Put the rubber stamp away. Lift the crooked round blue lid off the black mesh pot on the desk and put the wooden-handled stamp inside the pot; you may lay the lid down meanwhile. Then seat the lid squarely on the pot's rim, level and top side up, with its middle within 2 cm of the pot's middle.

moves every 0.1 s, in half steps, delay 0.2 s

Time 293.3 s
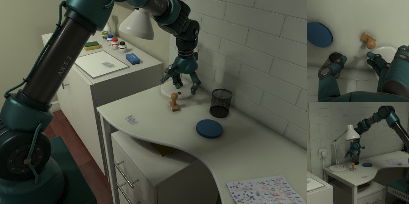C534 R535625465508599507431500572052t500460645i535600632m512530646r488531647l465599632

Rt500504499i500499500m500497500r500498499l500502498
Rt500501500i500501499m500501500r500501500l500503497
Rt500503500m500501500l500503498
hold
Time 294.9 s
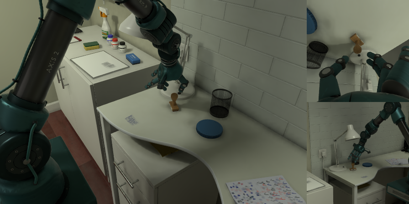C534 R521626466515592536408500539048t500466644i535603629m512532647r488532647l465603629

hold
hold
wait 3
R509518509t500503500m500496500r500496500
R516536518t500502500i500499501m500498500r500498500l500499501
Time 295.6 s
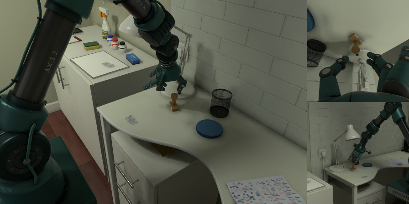C534 R520625466515591538407500537048t500466644i535603629m512532647r488532647l465603629

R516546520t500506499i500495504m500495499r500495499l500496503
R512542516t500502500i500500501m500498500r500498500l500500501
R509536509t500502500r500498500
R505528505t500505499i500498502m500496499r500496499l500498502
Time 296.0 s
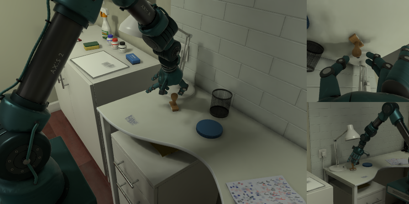C534 R523633469515591538407500537041t500469644i535600631m512528646r488528646l465600631

R502516502t500501500i500502499m500499500r500499500l500501499
Rm500501500r500501500
Rm500502501
hold
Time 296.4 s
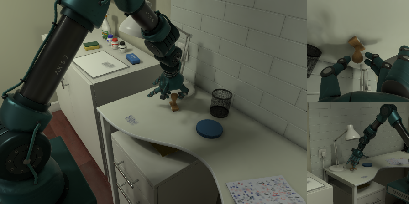C534 R523637470515591538407500537038t500470644i535602630m512527646r488527646l465602630

hold
Rt500503500m500496500r500497500
Rt500506500m500493499r500493500
Rt500510500m500490499r500490500
Rt500511500m500488500r500488500
Rt500511500m500489500r500489500
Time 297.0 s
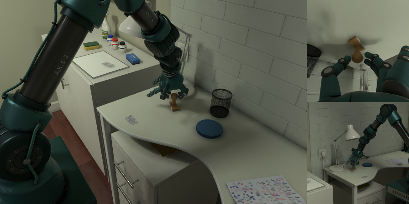C534 R523637470515591538407500537030t500474644i535602629m512523646r488522646l465603629

Rt500501500m500501500r500500499
Rt500503498i500497502m500499498r500499498l500496503
Rt500505498i500494505m500497498r500498498l500494505
R502488500i500494505m500496498l500494505
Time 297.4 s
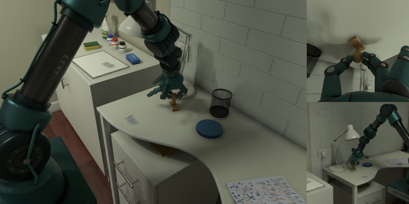C534 R523637470515591538407500537023t500477645i535602629m512519647r488519647l465603629

R502466500t500506498i500494505m500494499r500494499l500494505
R500440500i500494505l500494505
R500420500i500493505l500493505
R512408498502504500500i500493505l500493504
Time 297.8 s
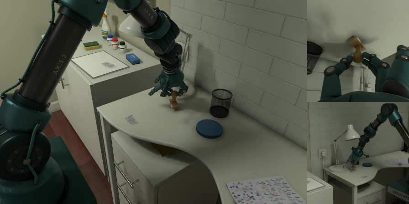C534 R524633470515591538407500537022t500478644i535596635m512519646r488518646l465596635

R532408490506514501500l500493504
R557426483512522500500i500495503l500493504
R581454478514528500500l500493504
R598476474516530500500l500493504
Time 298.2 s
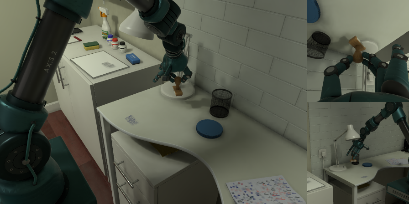C534 R530613468519589541411498545022t500478644i535588640m512519647r488518646l465587640

R602486472516530500500i500497502l500493503
R602488472516528498500
R598490474514528498500
R592492477512522500500
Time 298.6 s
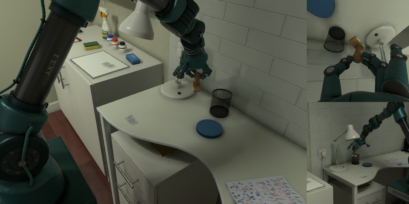C534 R548609463527585545421493560022t500478644i535585642m512519647r488518646l465580644

R579494480508512499500i500501499m500495498
R565500482
R546506488
R527510493i500499501
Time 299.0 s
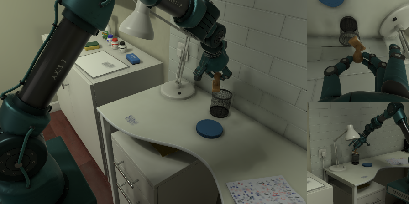C534 R567608458533582547429489569022t500478644i535584643m512518646r488518646l465578645

Ri500497501r500496499
hold
R500500500i500500499
Ri500498501
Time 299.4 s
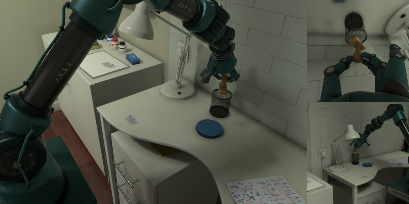C534 R570609457533582547429489569022t500478644i535582644m512519646r488518647l465578645

Ri500496502
hold
hold
R498502500511502495500
R498506498524504489500
